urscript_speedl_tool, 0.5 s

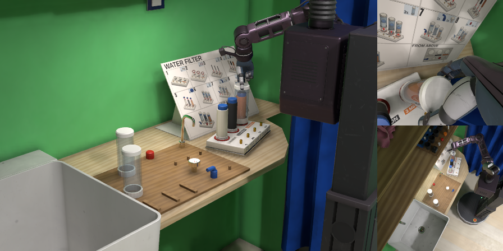R 198 557 1819, 6 95 -31, 9 30 95, 67, tips 13 -1 104, 20 79 105, 5 78 105, -8 34 50, -18 34 45. Base. Camera 733, 0 36 93, 100 0 0

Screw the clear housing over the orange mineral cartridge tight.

speedl(in_tool([0.001, -0.003, 0.001, -0.18, -0.64, -1.99]), a=5)
rq_move(46)
set_thumb([-0.001, 0.002, 0.000])
set_index([-0.001, -0.002, 0.000])
set_middle([0.000, 0.000, 0.000])
set_ring([0.000, -0.002, 0.006])
set_little([0.002, -0.001, 0.006])
set_base([0.000, 0.000, 0.000])
